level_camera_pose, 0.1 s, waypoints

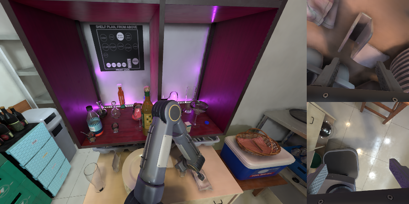R 450 336 -124, 15 99 9, 54 0 -84, 110. L 180 708 418, -12 88 47, -84 17 -52, 64. Base. Head 58 30. Camera 840, 0 50 87, 100 0 0
R613584219515599509554500416110 L545677355488588547416517448064 B500500500 E500500

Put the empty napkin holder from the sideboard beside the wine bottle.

R613584219513599508554500416110 L546679355489587548413515453064 E496499
